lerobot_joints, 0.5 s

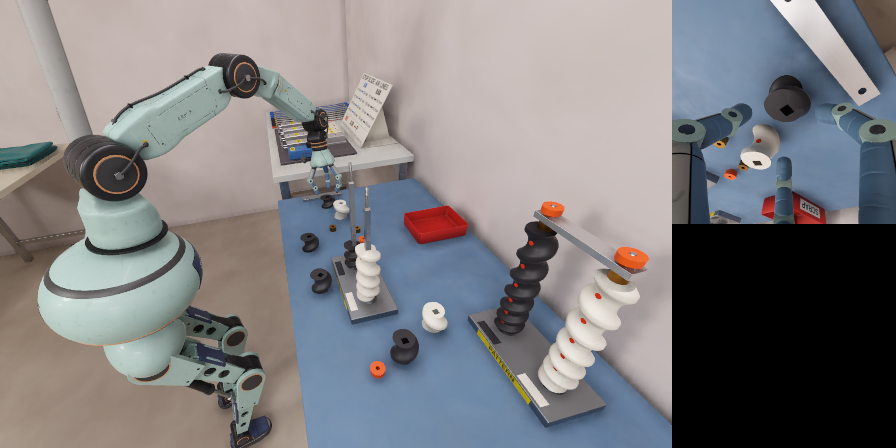R joints -19 57 64 -17 57 33, 580 156 80, -2 -21 -98, 100 -8 0, 71, tips 0 -44 147, 37 21 147, -38 22 147. Torso joints 269. Base. Camera 78 -774 619, 41 72 -56, 84 -53 -7
{"j1.pos": -18.8, "j2.pos": 57.5, "j3.pos": 64.2, "j4.pos": -16.7, "j5.pos": 56.8, "j6.pos": 33.4, "grip.pos": 50, "thumb_x.pos": 0.0, "thumb_y.pos": -43.6, "thumb_z.pos": 147.3, "index_x.pos": 37.4, "index_y.pos": 21.3, "index_z.pos": 146.9, "middle_x.pos": -37.7, "middle_y.pos": 21.8, "middle_z.pos": 146.9, "t1.pos": 269.0, "forward.pos": 0.0, "left.pos": 0.0, "turn_left.pos": 0.0}

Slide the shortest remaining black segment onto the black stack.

{"j1.pos": -18.9, "j2.pos": 58.0, "j3.pos": 63.7, "j4.pos": -17.0, "j5.pos": 56.6, "j6.pos": 33.8, "grip.pos": 50, "thumb_x.pos": 0.0, "thumb_y.pos": -43.5, "thumb_z.pos": 147.2, "index_x.pos": 37.2, "index_y.pos": 21.1, "index_z.pos": 146.9, "middle_x.pos": -37.9, "middle_y.pos": 22.0, "middle_z.pos": 147.0, "t1.pos": 269.1, "forward.pos": 0.0, "left.pos": -0.2, "turn_left.pos": 0.0}
